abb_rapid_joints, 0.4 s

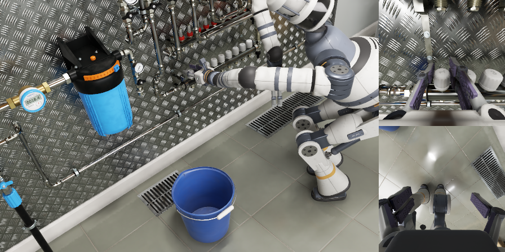R joints 170 7 41 144 -91 -33 118, 261 -96 486, -6 0 -100, 0 -100 0, 120. L joints 133 -7 53 64 153 -28 -35, 667 -193 593, 70 -70 -18, -71 -71 0, 33. Torso joints 149. Camera 392 1298 1498, 16 -75 -64, -99 -11 -12
T_ROB_R: MoveAbsJ [169.5,6.8,40.7,143.6,-91.2,-33.2,117.8], vmax, fine, tool0;
T_ROB_R: g_MoveTo 120.0;
T_ROB_L: MoveAbsJ [133.0,-6.7,52.6,63.8,153.4,-27.9,-35.3], vmax, fine, tool0;
T_ROB_L: g_MoveTo 33.1;
Set_torso [149.1];

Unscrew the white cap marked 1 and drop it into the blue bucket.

T_ROB_R: MoveAbsJ [169.6,6.9,40.7,143.7,-91.4,-33.1,117.9], vmax, fine, tool0;
T_ROB_L: MoveAbsJ [135.3,-4.3,51.3,71.5,155.6,-32.6,-37.0], vmax, fine, tool0;
